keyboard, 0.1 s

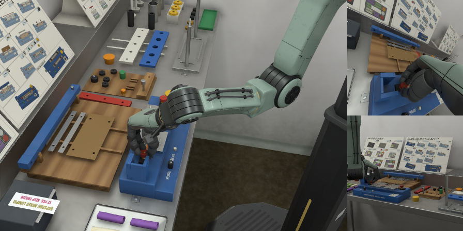R -50 762 743, -1 100 -1, -67 0 74, 12, tips 13 38 148, 31 67 149, 9 72 150, -13 51 68. Base. Camera 855, 3 65 76, 100 -4 0

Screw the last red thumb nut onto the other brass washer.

> e2 x12 thumb 1 0 0
